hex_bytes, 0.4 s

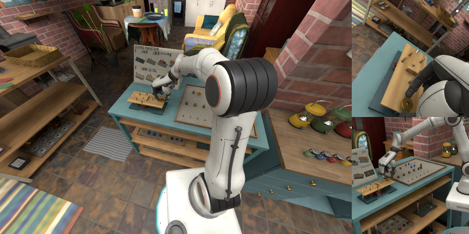R -93 548 594, 0 100 1, -93 0 37, 17, tips 18 40 176, 25 94 179, 10 63 99, -14 59 88, -31 57 79. Base. Head -6 51. Camera 645, 0 78 62, 100 0 0

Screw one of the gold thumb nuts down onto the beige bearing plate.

800800800800800800FFF78B89F80486D7637F6800800800800800800800800800800800800800800
